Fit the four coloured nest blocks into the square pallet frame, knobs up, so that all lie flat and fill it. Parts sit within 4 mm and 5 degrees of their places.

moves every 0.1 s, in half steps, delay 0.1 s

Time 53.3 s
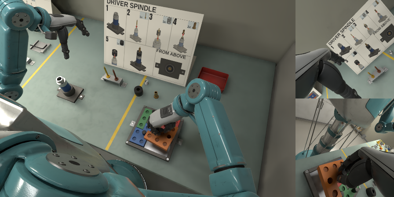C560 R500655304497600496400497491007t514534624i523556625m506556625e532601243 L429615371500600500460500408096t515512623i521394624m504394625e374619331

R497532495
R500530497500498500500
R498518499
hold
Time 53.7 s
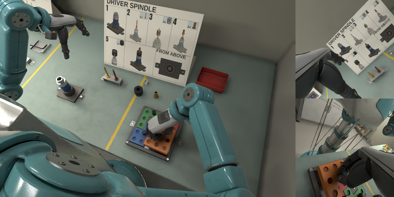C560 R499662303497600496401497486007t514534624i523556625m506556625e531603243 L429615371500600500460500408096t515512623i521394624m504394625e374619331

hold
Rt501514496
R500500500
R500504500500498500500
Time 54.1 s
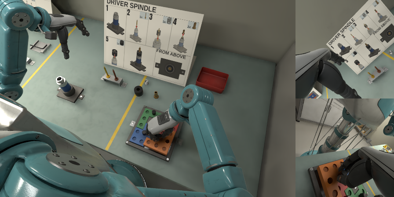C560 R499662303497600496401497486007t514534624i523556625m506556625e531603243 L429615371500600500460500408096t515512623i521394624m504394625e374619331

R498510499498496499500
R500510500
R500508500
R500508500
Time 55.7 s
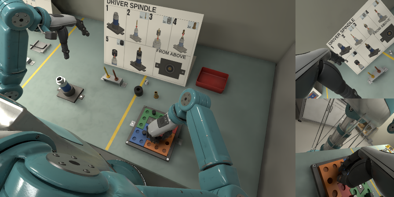C560 R499669303498600495401497485007t514534624i523556625m506556625e529606245 L429615371500600500460500408096t515512623i521394624m504394625e374619331

R500502500
hold
hold
R500502500t500511497i499493498m500495498
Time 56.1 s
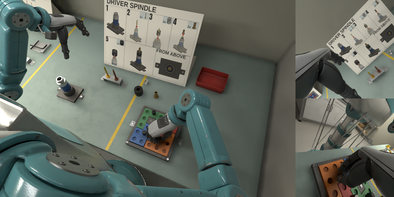C560 R499669303498600495401497485009t514533624i524557625m506557625e529606245 L429615371500600500460500408096t515512623i521394624m504394625e374619331

Rt500504499i500498499m500498499
Rt500499500i500501500m500501500
Rt500499500
Rt500498500i499502500m500502500
Rt500498500i500502500m500503500
Rt500494500i500507500m500508500
Rt501491500i500512500m500514500
Rt501494500i500510500m500510500
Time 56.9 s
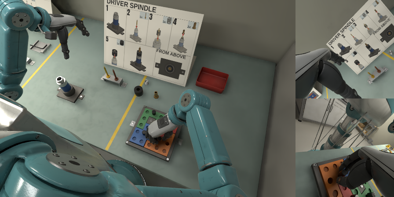C560 R499669303498600495401497485023t514527624i523564625m506565625e529606245 L429615371500600500460500408096t515512623i521394624m504394625e374619331

hold
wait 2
R500498500
R500490500
R500480500
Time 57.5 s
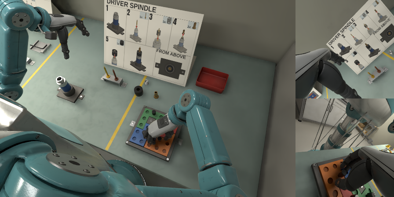C560 R499669303498600495401497485031t515524624i523570625m506570625e529605244 L429615371500600500460500408096t515512623i521394624m504394625e374619331

R500468500
R500454500
R500438500
R500428500
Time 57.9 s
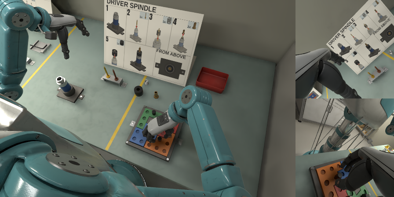C560 R499659303498600495401498485031t515524624i523570625m506570625e532602244 L429615371500600500460500408096t515512623i521394624m504394625e374619331

R500422500500500500500
R502420501
R500426500
R500436500
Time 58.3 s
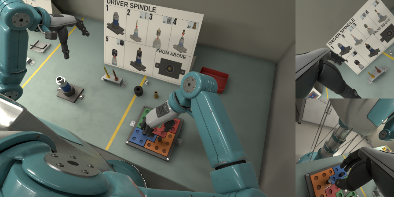C560 R499642303499600496401498485031t515524624i523570625m506570625e536597243 L429615371500600500460500408096t515512623i521394624m504394625e374619331

R500450500
R500466500
R500482500
hold
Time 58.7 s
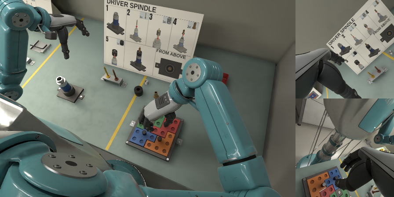C560 R499634303499600495401498485031t515524624i523570625m506570625e537595244 L429615371500600500460500408096t515512623i521394624m504394625e374619331

hold
hold
hold
hold
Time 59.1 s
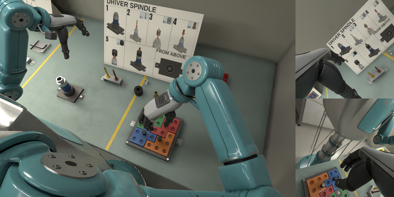C560 R499634303498600495401498485031t515524624i523570625m506570625e537595244 L429615371500600500460500408096t515512623i521394624m504394625e374619331

hold
hold
hold
hold
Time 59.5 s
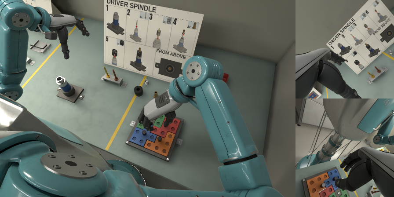C560 R499634303498600495401498485031t515524624i523570625m506570625e537595244 L429615371500600500460500408096t515512623i521394624m504394625e374619331

done
